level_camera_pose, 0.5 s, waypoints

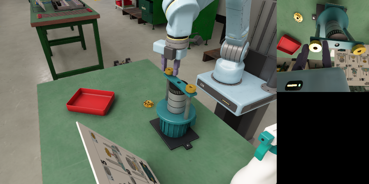R 111 304 539, 0 100 0, 72 0 -70, 36. Camera 1364, -1 58 81, 100 2 0
R528576385500600500572500430036

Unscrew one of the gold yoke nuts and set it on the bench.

R523576383500600500467500405036
